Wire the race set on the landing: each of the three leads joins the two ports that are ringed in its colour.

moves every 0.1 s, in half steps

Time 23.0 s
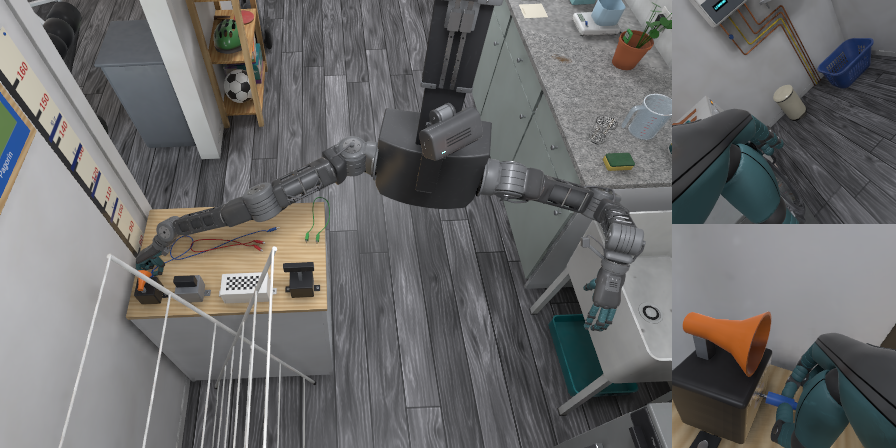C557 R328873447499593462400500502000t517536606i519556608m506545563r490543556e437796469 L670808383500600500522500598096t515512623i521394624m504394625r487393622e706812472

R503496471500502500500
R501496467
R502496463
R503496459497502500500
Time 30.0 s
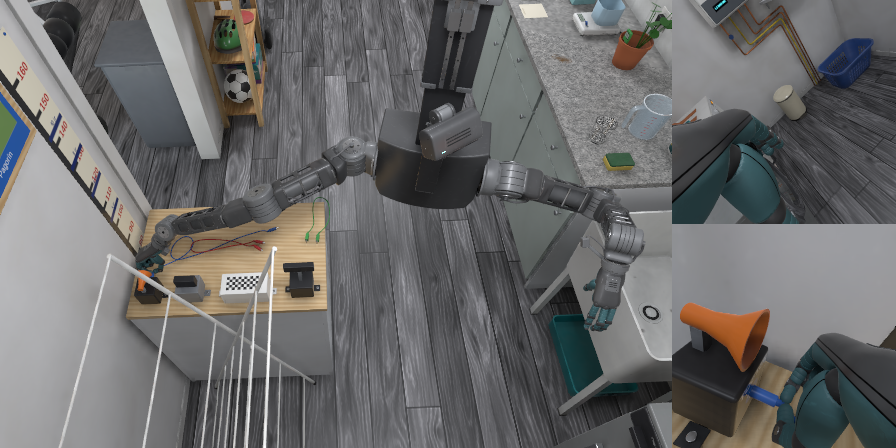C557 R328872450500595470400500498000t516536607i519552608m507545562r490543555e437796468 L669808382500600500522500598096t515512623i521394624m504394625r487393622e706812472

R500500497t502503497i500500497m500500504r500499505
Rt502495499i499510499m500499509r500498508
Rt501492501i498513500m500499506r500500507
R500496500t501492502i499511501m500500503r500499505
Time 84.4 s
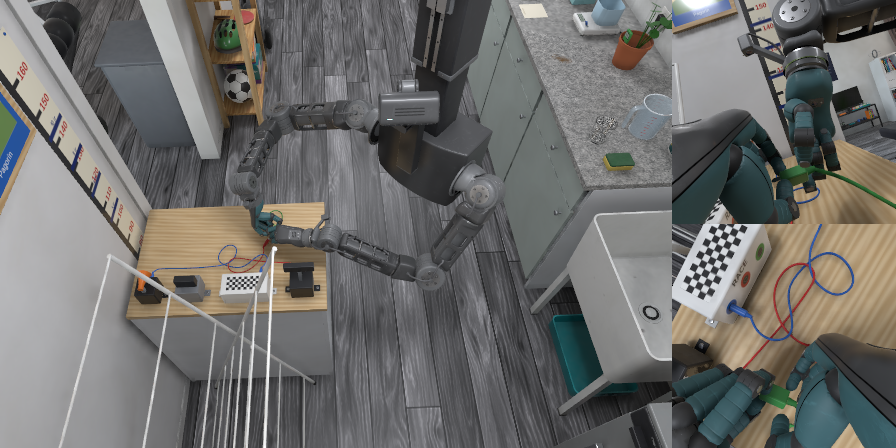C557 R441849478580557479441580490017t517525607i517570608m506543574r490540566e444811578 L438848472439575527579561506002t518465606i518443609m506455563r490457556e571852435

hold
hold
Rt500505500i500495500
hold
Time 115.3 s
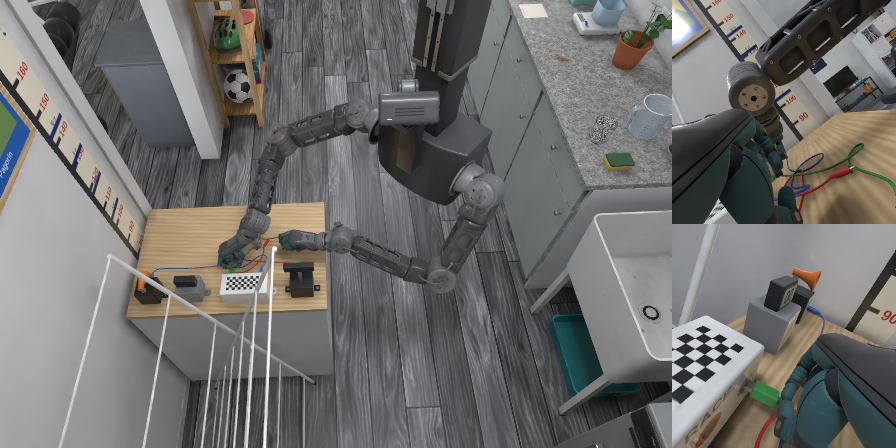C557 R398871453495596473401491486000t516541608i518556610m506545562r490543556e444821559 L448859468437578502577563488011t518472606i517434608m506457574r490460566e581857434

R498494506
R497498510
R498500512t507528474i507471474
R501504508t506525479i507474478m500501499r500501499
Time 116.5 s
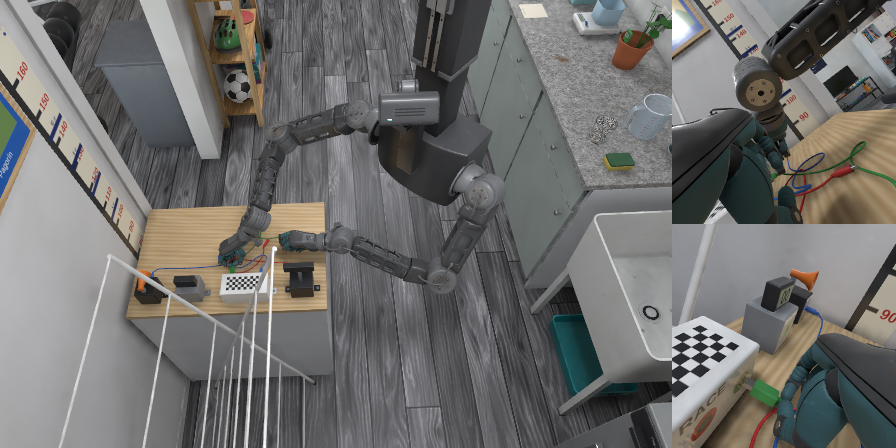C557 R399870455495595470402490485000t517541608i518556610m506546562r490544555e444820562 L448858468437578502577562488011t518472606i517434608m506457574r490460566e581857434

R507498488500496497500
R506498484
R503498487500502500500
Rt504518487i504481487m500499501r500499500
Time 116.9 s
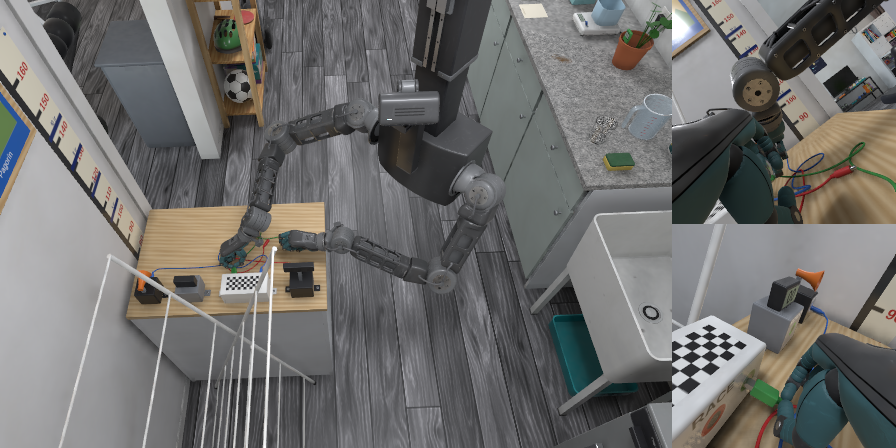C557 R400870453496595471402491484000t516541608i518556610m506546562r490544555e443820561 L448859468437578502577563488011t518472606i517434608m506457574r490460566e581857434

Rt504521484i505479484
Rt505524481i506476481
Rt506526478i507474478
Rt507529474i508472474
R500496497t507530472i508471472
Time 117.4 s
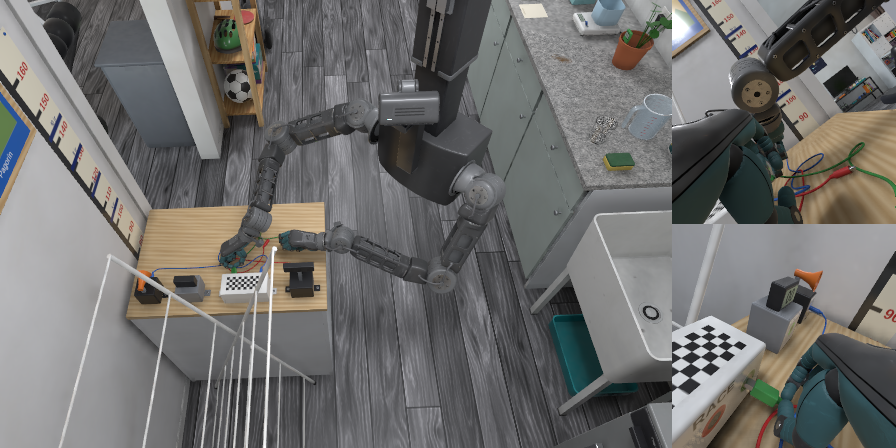C557 R400870453496595470402491485000t516541608i518556610m506545563r490543555e443820561 L448859468437578502577563488011t518472606i517434608m506457574r490460566e581857434

R499496504497500500500
R498500509
R499504510t507528474i508471474
R501504508t506525479i507474479m500501499r500501499
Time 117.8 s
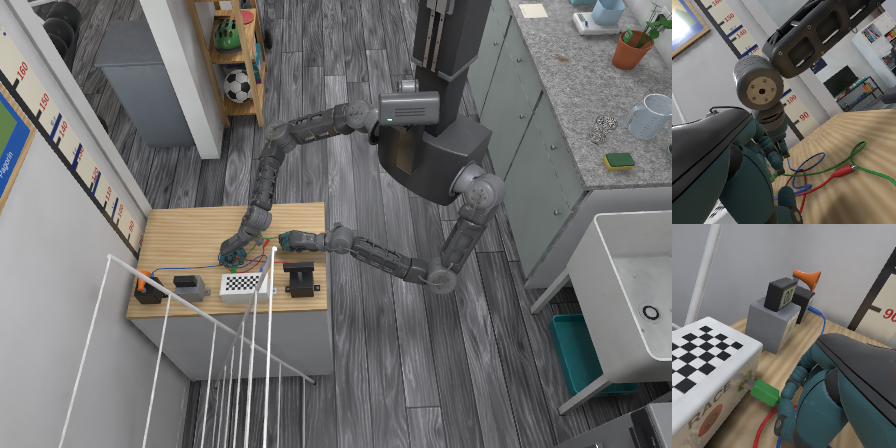C557 R400870454496595469402491485000t516542608i518556610m506545563r490543555e443820563 L448858467437578502577563488011t518472606i517434608m506457574r490460566e581857434

Rt505521483i506477483m500501498
Rt504518487i505481487m500501498
Rt503516488i504482488
R499500502m500500501
R499500510
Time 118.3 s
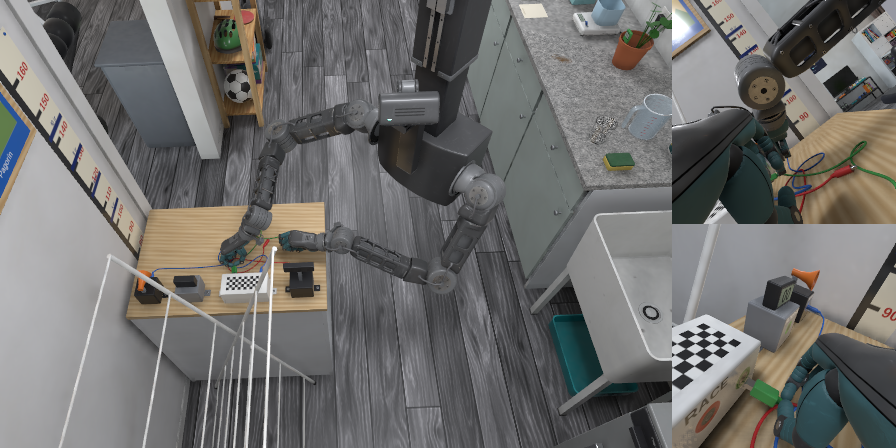C557 R400870455496595469402491485000t516541608i518556610m506546561r490544554e444820563 L448858468437578502577562488011t518472606i517434608m506457574r490460566e581857434

R500498521
R506498539500506500500m500499501r500499501
R513500556500512497500
R524504567500520494500
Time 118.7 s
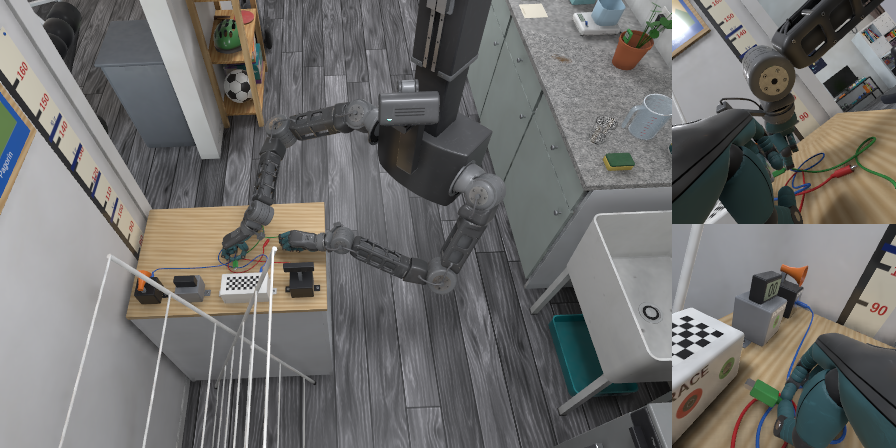C557 R402870462495595469401491489000t516541608i518556610m506545562r490543555e444818569 L448858468437578502577563488011t518472606i517434608m506457574r490460566e581857434

R536508572499528492500
R542512572499532492500t504518487i504481487
R542514569501532493500t504521484i505479484
R530516554501526493500t505523481i506476481e505488528
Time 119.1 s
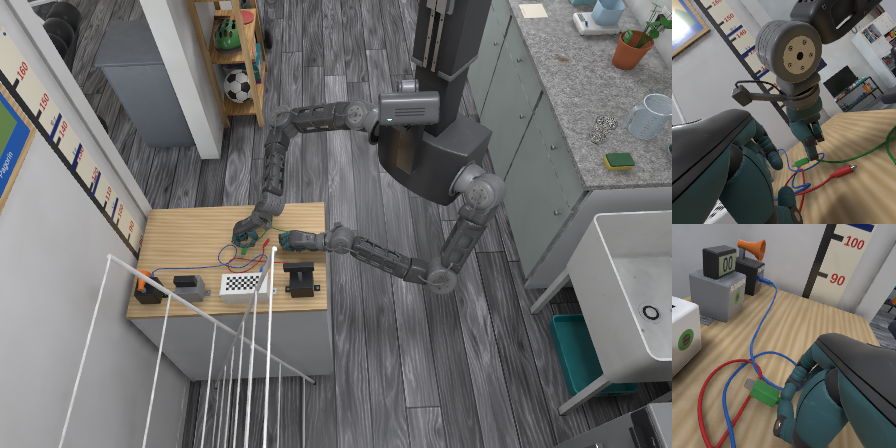C557 R409872476494595470400496509000t517541608i518556610m506545563r490543555e446817579 L448859468437578502577562488011t518472606i517434608m506457574r490460566e581857434

R522520536500518494500t505526478i506474478
R509524518500510497500
R505528507t505523481i506476481m500500499r500501500
R502522501t504515488i504484487m500500502r500500502
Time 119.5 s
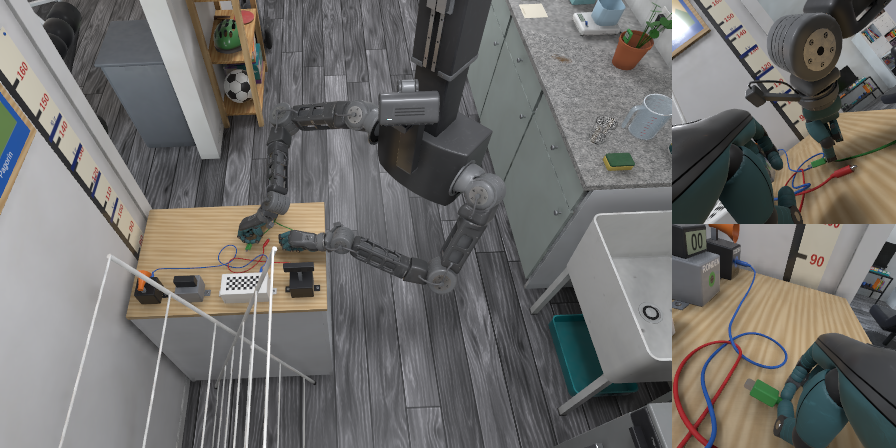C557 R412877481494595470402499518000t517541608i518556610m506545562r490543555e447817581 L448859468437578502577563488011t518472606i517434608m506457574r490460566e581857434

R500514500t501498496i500500495m500499506r500499505
R500508500t501486499i499512498m500499510r500497509
Rt500483501i498515499
Rm500500505r500499505
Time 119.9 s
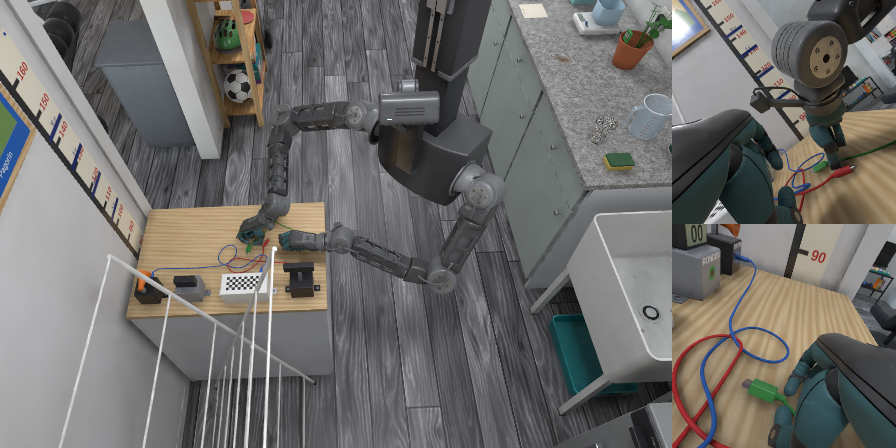C557 R412879481494595470402499518010t517530607i517565607m506544572r490540564e447817581 L448859468437578502577562488011t518472606i517434608m506457574r490460566e581857434

Rt500495500i500504501m500500503
hold
Ri500499500
R500500500
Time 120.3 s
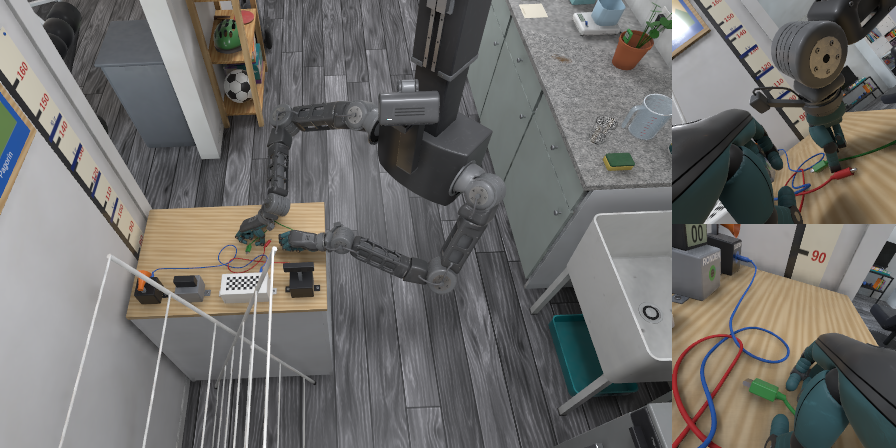C557 R412879481494595470402499518017t518525607i517569608m506544574r490540566e447817581 L448858468437578502577563488011t518472606i517434608m506457574r490460566e581857434

hold
hold
hold
hold
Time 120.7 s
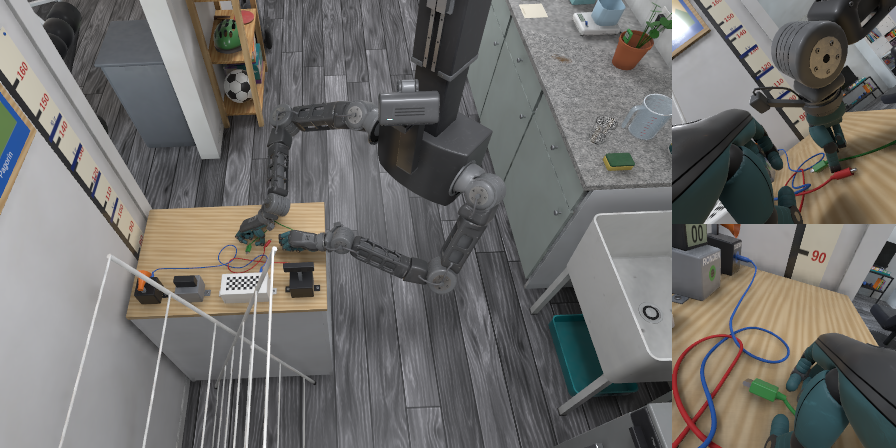C557 R412879481494595470402499518017t517524607i517569608m506544574r490540566e447817581 L448858468437578502577563488011t518472606i517434608m506457574r490460566e581857434

R497498495501500490500
R493496489503502481500
R490494484501504474500
R490498481500504472500
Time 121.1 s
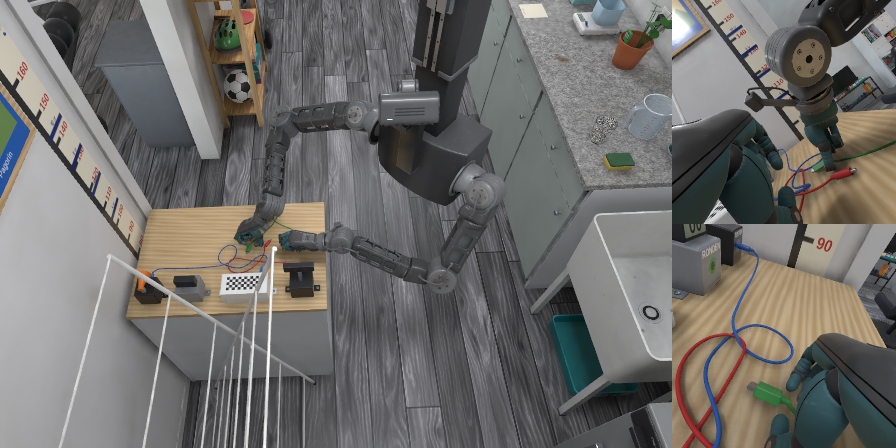C557 R411878480504596471402509519017t517524607i517569608m506544574r490540566e446817578 L448858468437578502577563488011t518472606i517434608m506457574r490460566e581857434

R491500482501502474500
R493502486503502481500
R495502493501502490500
hold
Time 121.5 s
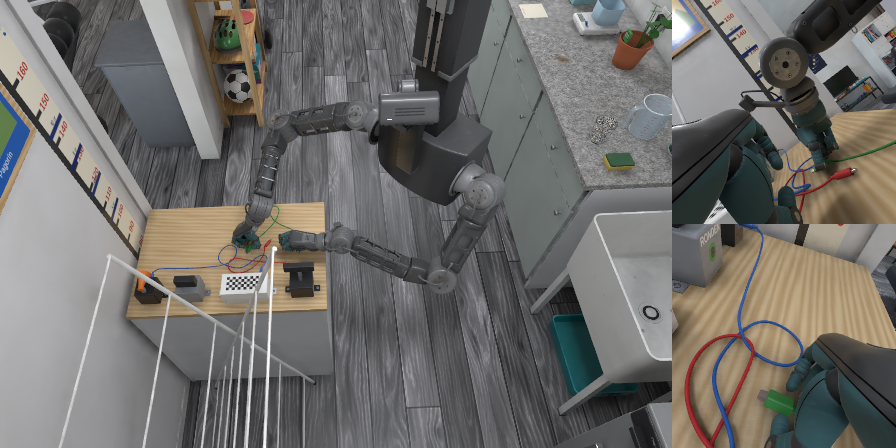C557 R410878477516594471405523521016t517524607i517568607m506544574r490540566e445818574 L448858468437578502577563488011t518472606i517434608m506457574r490460566e581857434

hold
Ri500501501
R502502501
R503502503
R505502504t500505500i500496501
Ri500495500
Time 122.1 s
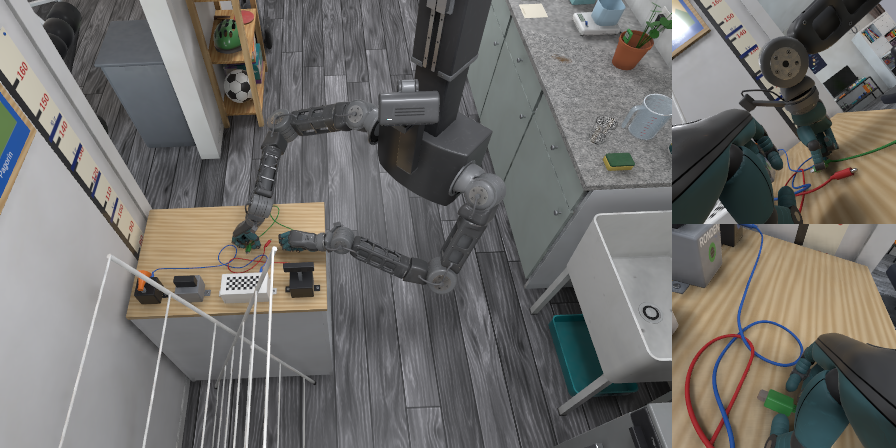C557 R410878477516594471405523521015t517526607i517568608m506544574r490540566e445818575 L448858468437578502577563488011t518472606i517434608m506457574r490460566e581857434

R503504503i500495500
Rt500502500i501495500
R501504498i501495500
Rt500502500i501495500
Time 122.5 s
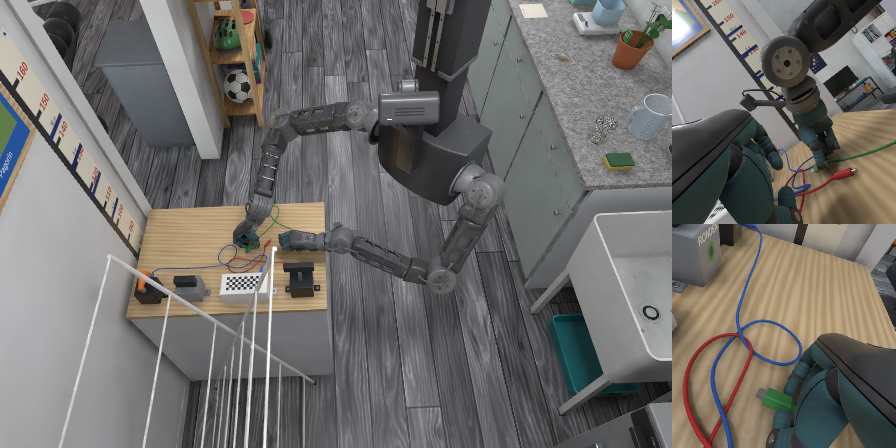C557 R410878478516594471405523521008t517530607i518562608m506544574r490540566e445818575 L448858468437578502577563488011t518472606i517434608m506457574r490460566e581857434

Rt500499499i500499499
Rt501506497i501495497m500500498r500500499
Rt501512494i502489494m500500497r500500497
Rt502516492i503486492m500500497
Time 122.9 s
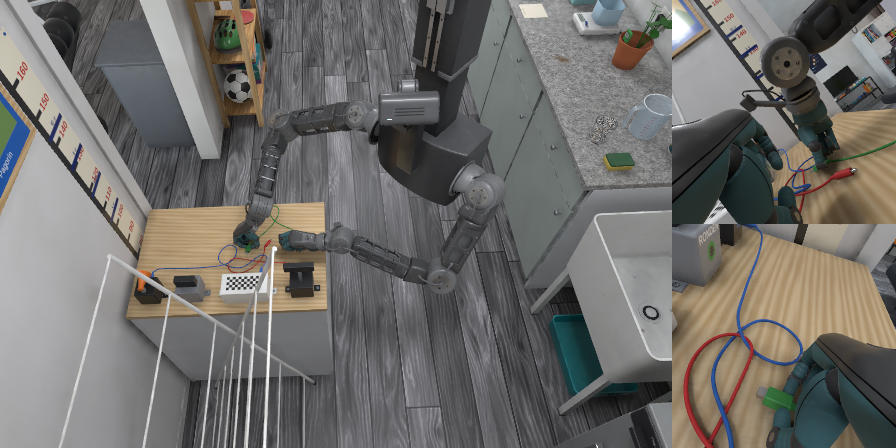C557 R411878477516594471405523521005t518531606i519559606m507544573r490541564e445818575 L448858468437578502577563488011t518472606i517434608m506457574r490460566e581857434

Rm500500497r500500497
Rt501517490i501486493m500500497r500500497 L500498500
R500496500t501513493i499489496m500500497 L502484504502502507500
R497490500t501508496i497493498m500500497r500500497 L507462511504504514500
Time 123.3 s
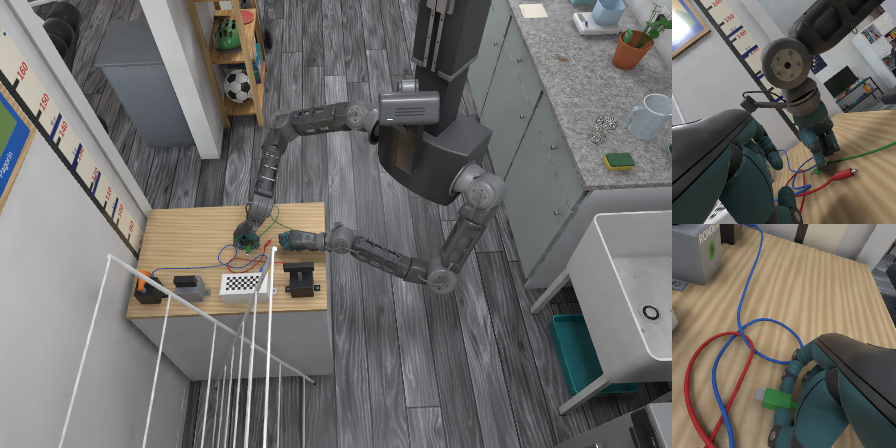C557 R411878477516594471405523521004t517532607i522559607m507544569r490541561e445818575 L448857468436577503576564488011t518472606i517434608m506457574r490460566e582857434

R497476500t501507496m500500497 L515432520505506525500
R498462499m500500497r500501497 L522408526507508535500
R495450493502496504500i501493497m500500497 L528400529508510538500
R490450484502494510500 L531406526509510536500
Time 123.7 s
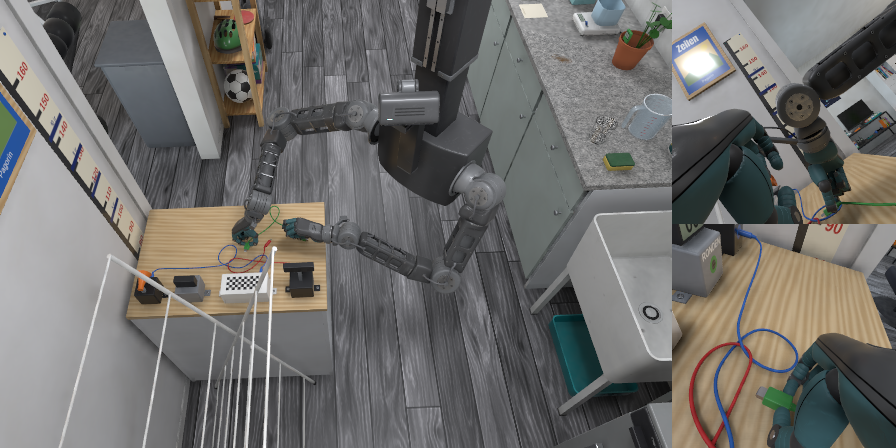C557 R410872477516595472405522520005t518532607i518559608m507544565r490541557e445816575 L452840473422562510560579488011t518472606i517434608m506457574r490460566e586859435

R481466466505486522500m500501498r500501499 L524426518505508528500
R471488450506480534500e492506462 L517454511503506518500
R464510441505476541500t501508495r500501499 L507478504502502510500
R462518439502476544500
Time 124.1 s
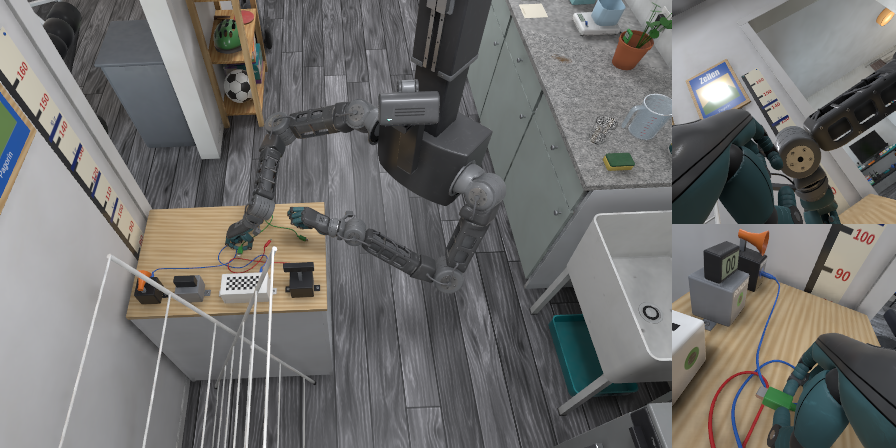C557 R404868468499597476400501509005t518532607i518559608m507545563r490542556e443817568 L455829476414549515548587488011t518472606i517434608m506457574r490460566e588860436

R470518452502480535500t501509494i502491496 L499498502
R480514468501486524500t501511493i502490495
R489508485500492513500t501510494i502491496
Rt500507495i501493497 L500500500
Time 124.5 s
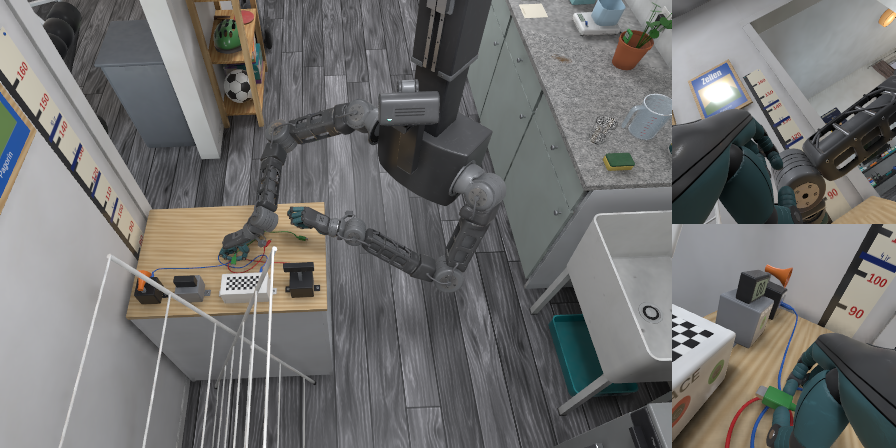C557 R399871461484596476401483498005t519532607i519559608m507545563r490543556e444821563 L455829476414549515548587488011t518472606i517434608m506457574r490460566e588860437

hold
hold
hold
R498496490498500499500
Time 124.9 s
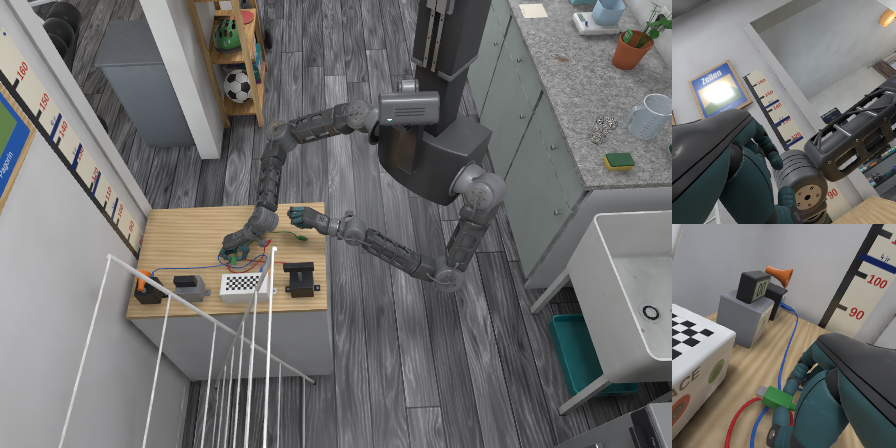C557 R399871461484596476402482498005t519532607i518559608m507545563r490543556e444821564 L455829476414549515548587488011t518472606i517434608m506457574r490460566e588860437

R497494482496498499500
R500496466496496499500
R503500456495494496500
R504502454495494496500
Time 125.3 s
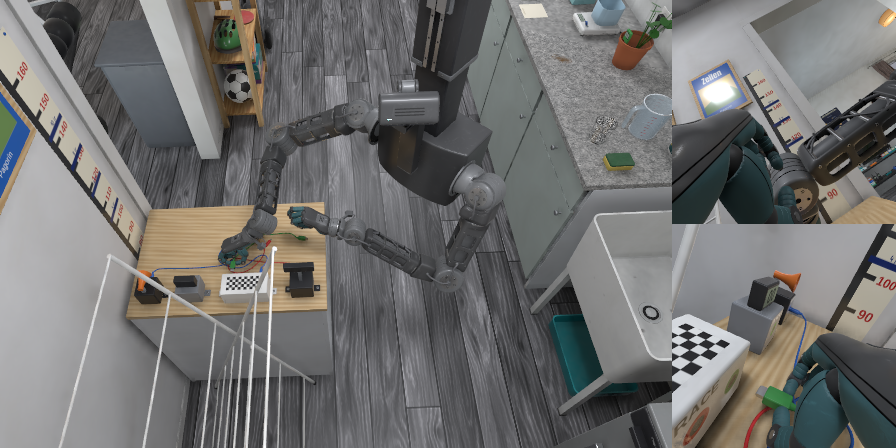C557 R399871455486595473401484496005t519532607i518559608m507545563r490543556e444822559 L455829476414549515548587488011t518472606i517434608m506457574r490460566e588860437

R504502461497494497500
R502500473
R503498481498500499500
R502498488
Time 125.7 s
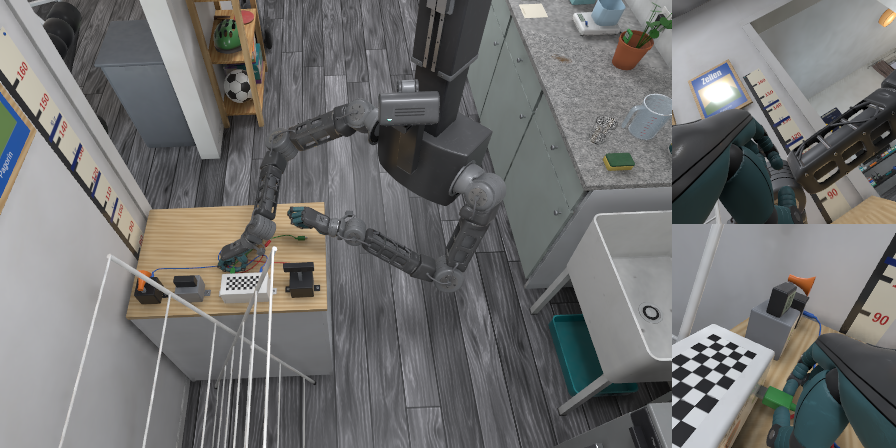C557 R399871449488595471401485494005t518532607i518559608m507545563r490543556e444823555 L455829476414549515548587488011t518472606i517434608m506457574r490460566e588860437

R502498488499502502500t500508495
Rt501510494i502491496
Rt502512493i502489495
Rt502513492i502487494
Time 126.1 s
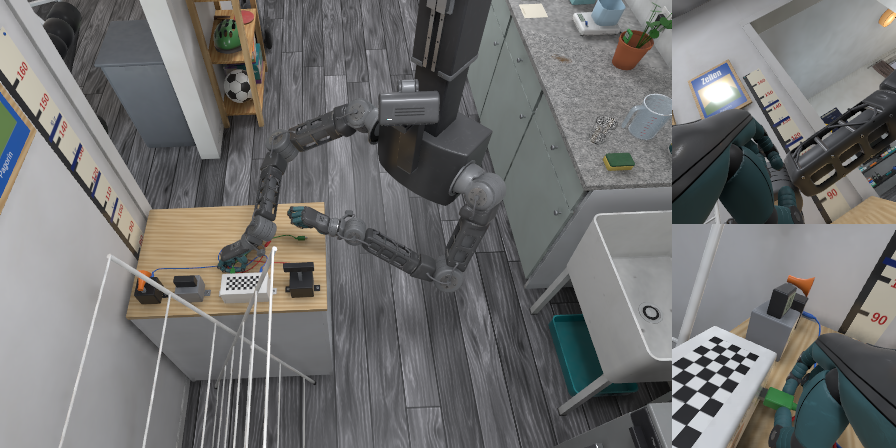C557 R399871449487595471401485495005t517532607i519560608m507545563r490543556e444823554 L455829477414549515548587488011t518472606i517434608m506457574r490460566e588860437

R502500494t502515491i502486493
R502500494498500499500t503519487i503482489
R501500496497502497500t505527480i505475482
R501500496494504498500t505528479i504474480
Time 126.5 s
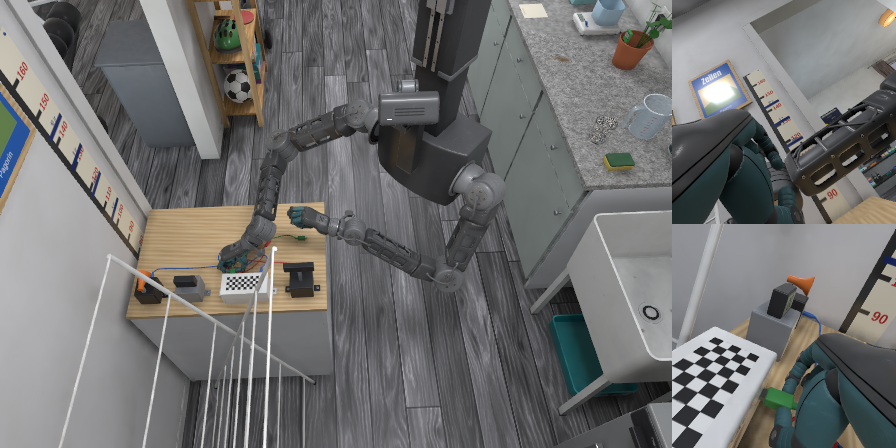C557 R400871448487595470401485495005t517532607i519560608m507545563r490543556e445823554 L455829477414549515548587488011t518472606i517434608m506457574r490460566e588860437

R502500494494504498500t505529478i505473480e498496499
R502500488494504495500i506473480
R500498487496504492500
R502498488499502492500
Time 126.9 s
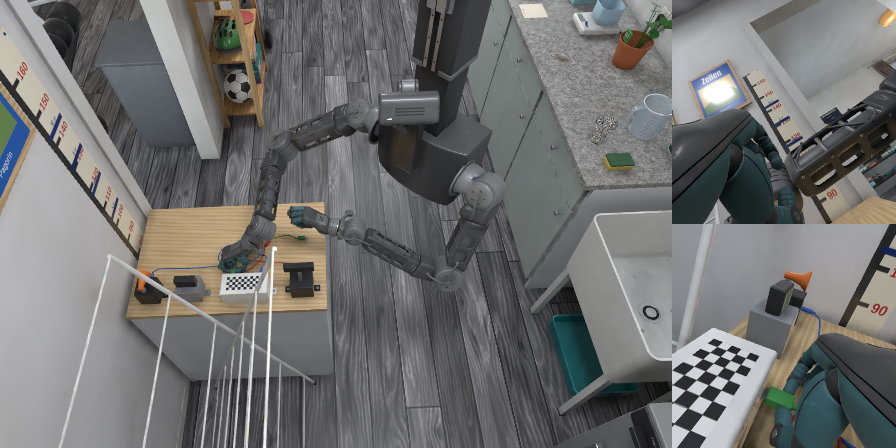C557 R400871448490594467401489499004t517533607i518560608m507545563r490543556e444823553 L455829477414549515548587488011t518472606i517434608m506457574r490460566e588860437

R502496488500500503500
R500496487500500513500
R501498483
R501496477497500500500
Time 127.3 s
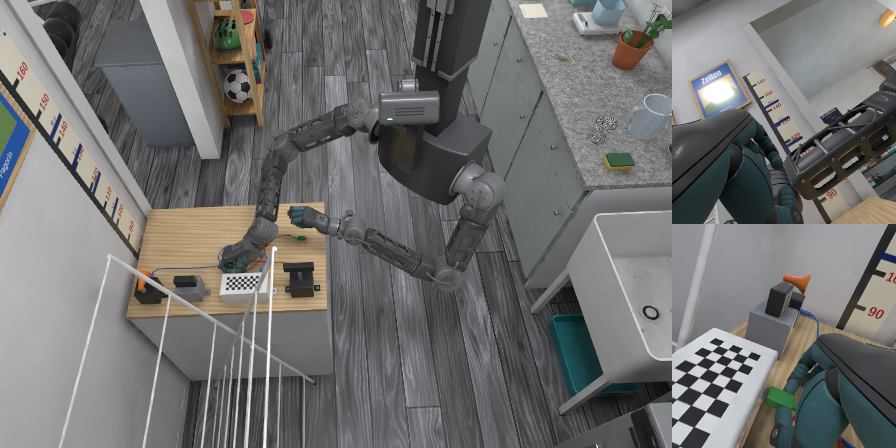C557 R400871448486594468401485499004t517534607i518560608m507545563r490543556e445824553 L455829477414549515548587488011t518472606i517434608m506457574r490460566e588860437

R502494473498502496500
R502492476498502496500
R502492478
R500494484498498499500
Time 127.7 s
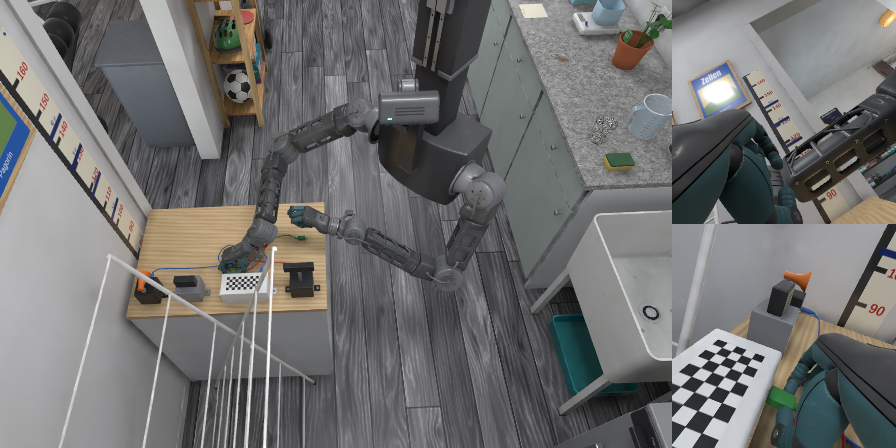C557 R400871447488594468401487501003t516534607i518560608m507545563r490543556e445824551 L455829477414549516548587488011t518472606i517434608m506457574r490460566e588860437

R499496492498496499500
R497498497498494499500
hold
R498498496
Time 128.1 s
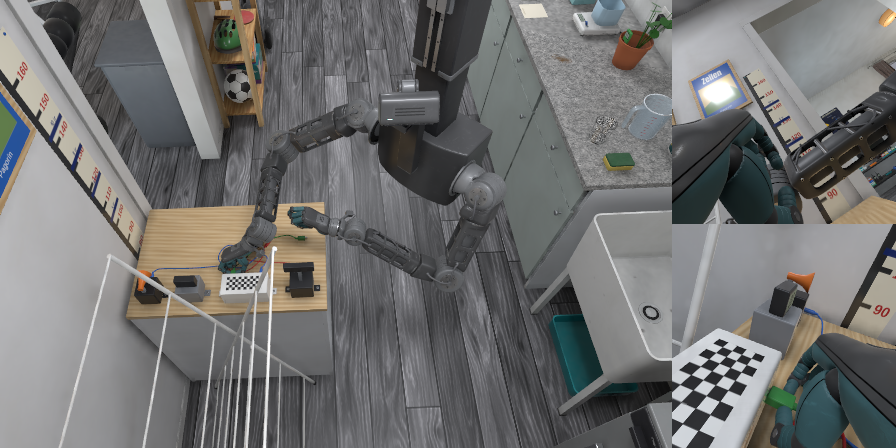C557 R400871447489594467401487498003t516534607i518560608m507545563r490543556e445824553 L455829476414549515548587488011t518472606i517434608m506457574r490460566e588860437

hold
R498498496500500500500
hold
R497498500500498500500
R496500505
R495500506
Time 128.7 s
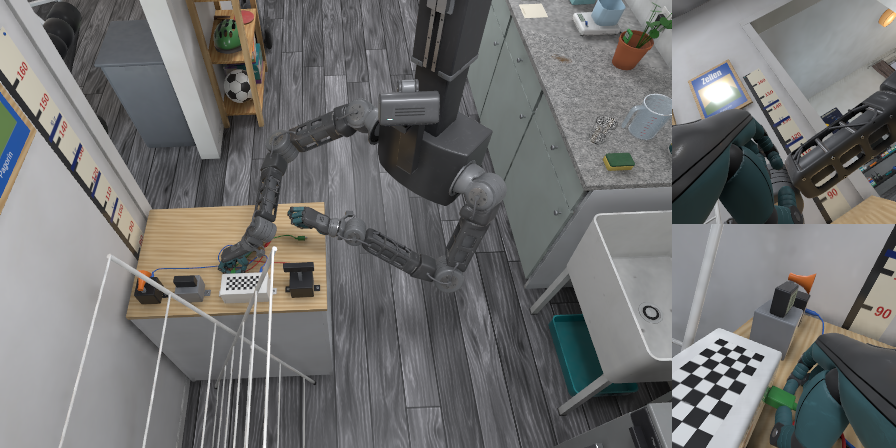C557 R400871447489594467401487496003t517534607i518560608m507545563r490543556e445823553 L455829476414549515548587488011t518472606i517434608m506457574r490460566e588860437

R496500505
R497498497500502500500
R498498493500504500500
hold
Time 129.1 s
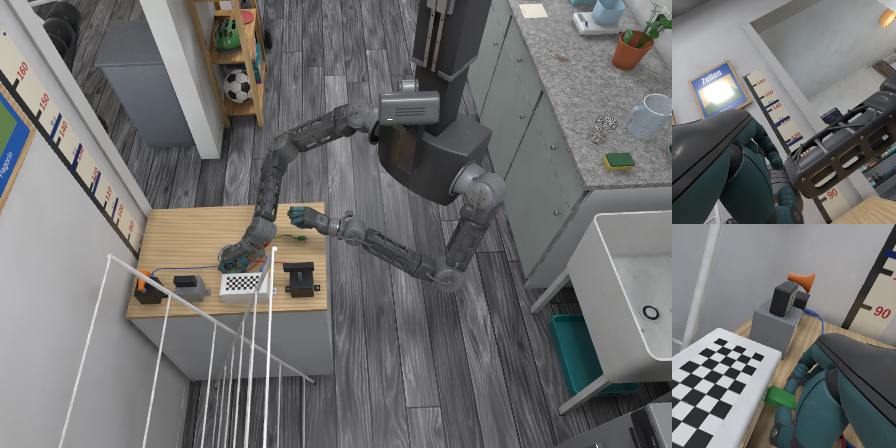C557 R400871447488594468401487497003t517534607i518560608m507545563r490543556e445824553 L455829477414549515548587488011t518472606i517434608m506457574r490460566e588860437

R498496493
hold
hold
R500500497t503516490i503484491
R500502500t501500500i500499500
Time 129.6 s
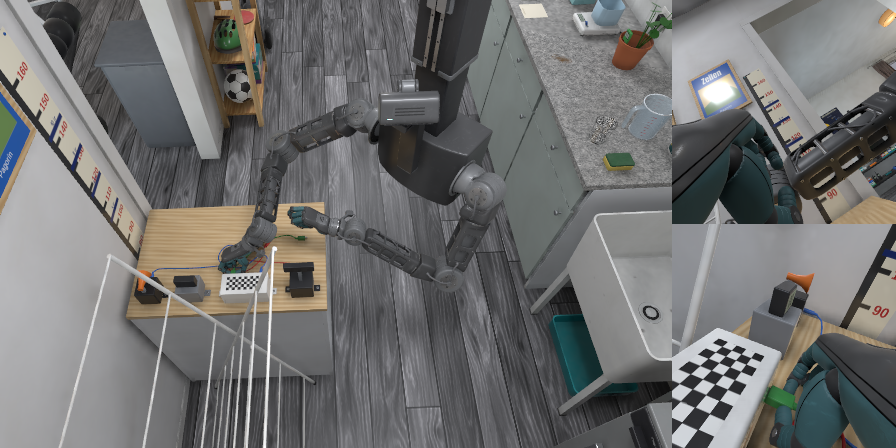C557 R400871447488594468401487498003t517534607i519560608m507545563r490543556e445824553 L455829477414549515548587488011t518472606i517434608m506457574r490460566e588860437

Rt500498500i500502500
Rt500495501i499504500
R502500501t500494500i499505499m500499503r500499502
R502496504t500496499i499505499m500500506r500499505
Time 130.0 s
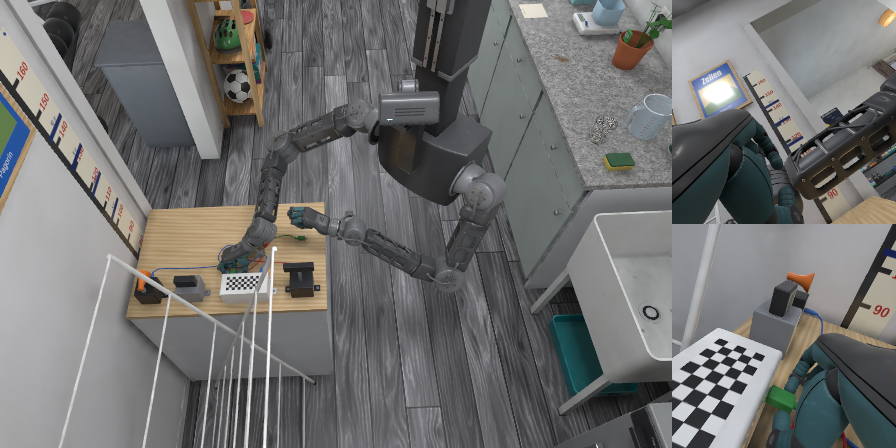C557 R400871447488594467401487498012t517528607i517565608m507544565r490542557e445824553 L455829476414549515548587488011t518472606i517434608m506457574r490460566e588860437

R502482510t500499499i500502500m500500506r500499505
R503470515m500500506r500499506
R502456525t500501500i500499500m500499505r500499505
R503450539m500499504r500499504e490470544
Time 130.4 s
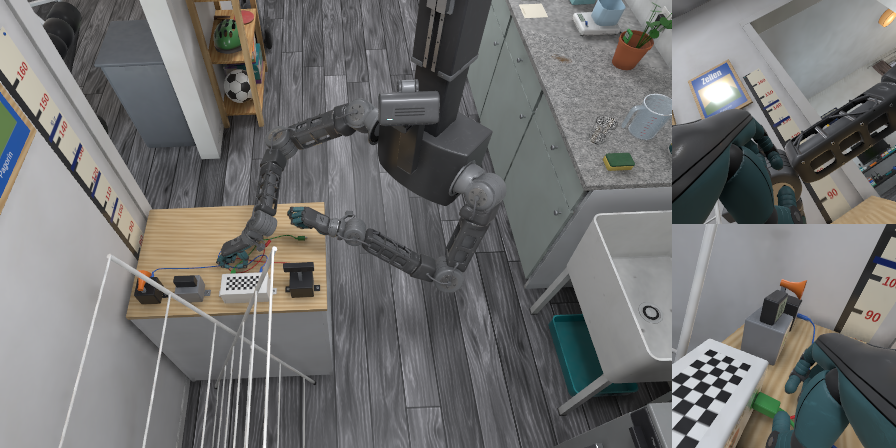C557 R401865451488594467401487498012t517528607i517566608m507543573r490541564e444822556 L455829476414549515548587488011t518472606i517434608m506457574r490460566e588860437

R502448551500494500500
R503454555500486500500
R507468548500472497500
R510480537500458497500
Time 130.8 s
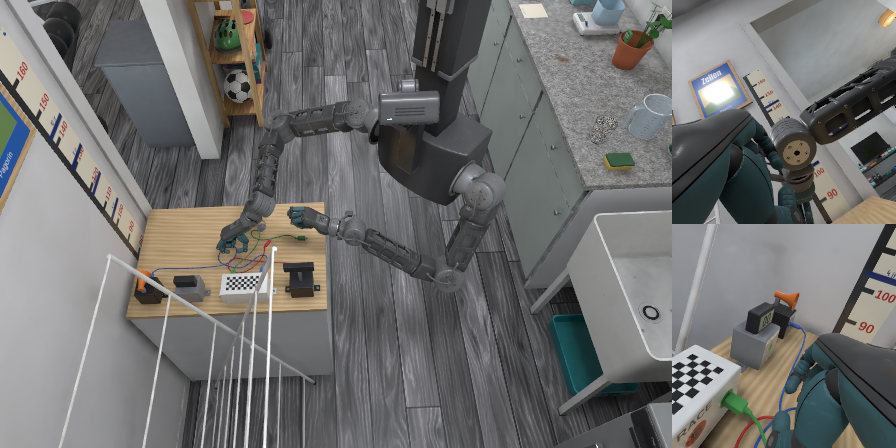C557 R402856461493594466402487484011t517528607i517566608m507543574r490540566e443815570 L455829476414549515548587488011t518472606i517434608m506457574r490460566e588860437

R512492523501442496500
R514498514501432496500
R515502510500428494500
R515500510500428494500
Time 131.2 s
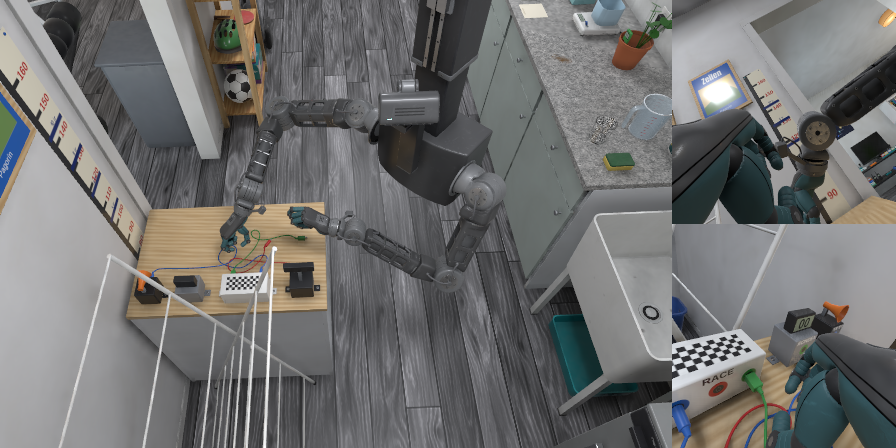C557 R406856464511594468419490442011t517528607i517566608m507543574r490540566e444808581 L455829476414549515548587488011t518472606i517434608m506457574r490460566e588860437

R514498509500430494500e497474510
R512498507500434497500e496484499
R512500507500434497500e494500485
R518502507503430497500
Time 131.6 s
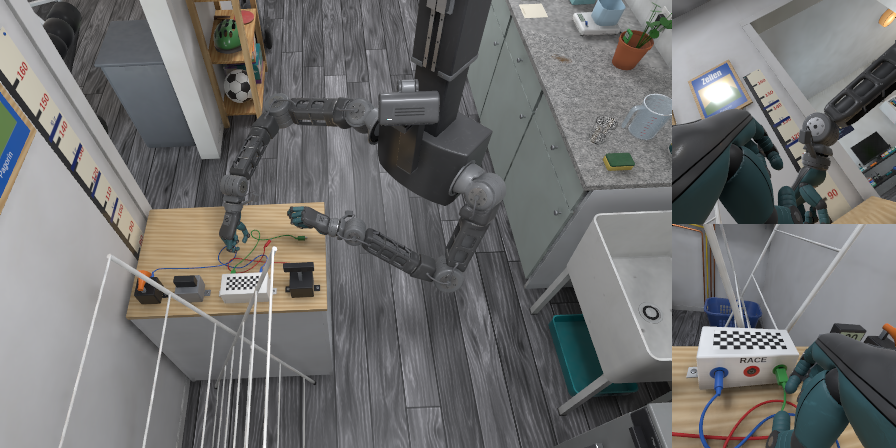C557 R409856466526594478454492412011t517528607i517566608m507543574r490540566e443805581 L455829476414549515548587488011t518472606i517434608m506457574r490460566e588860437

R519500505503426497500
R519500505503426497500
R519500505503426497500
R520500507503426497500
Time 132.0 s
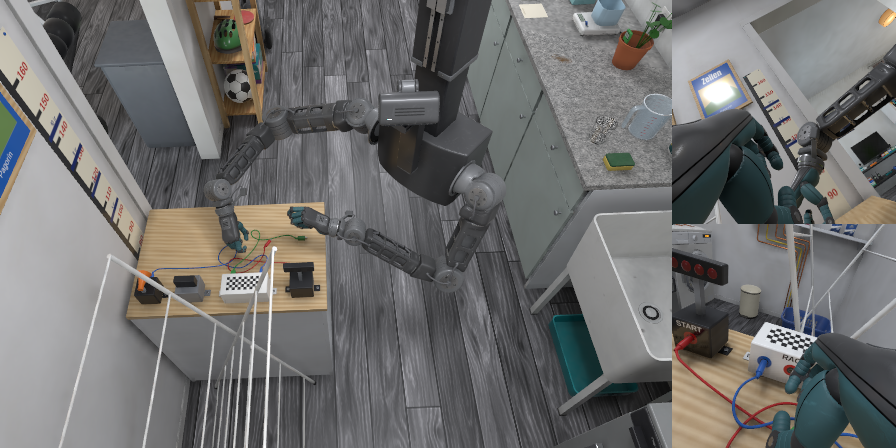C557 R413856468534594496503495400011t517528607i517566608m507543574r490540566e441810571 L455829476414549515548587488011t518472606i517434608m506457574r490460566e588860437

R520500507504426498500
R520504507506428500500
R520510507504428501500e495496415
R520518507504428501500e498490415
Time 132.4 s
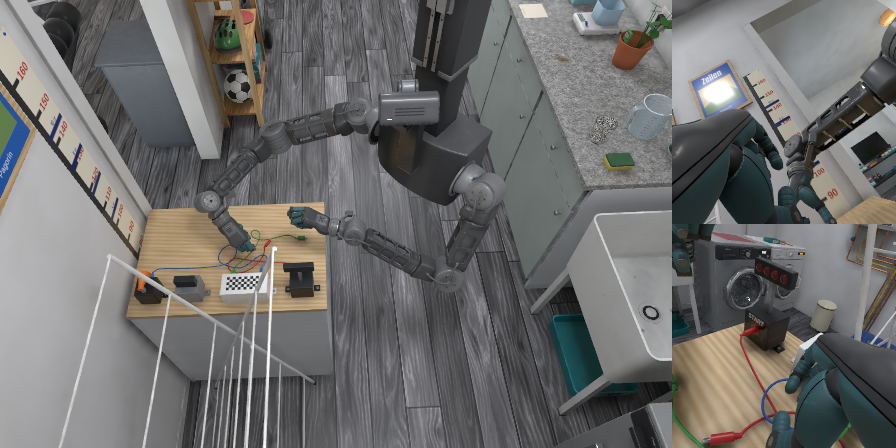C557 R417858471532594516552497414011t517528607i517566608m507543574r490540566e440811554 L455829476414549515548587488011t518472606i517434608m506457574r490460566e588860437

R520522507504432501500e502490420
R519524505504440501500e505496429
R515520504504454501500
R510516503503468503500
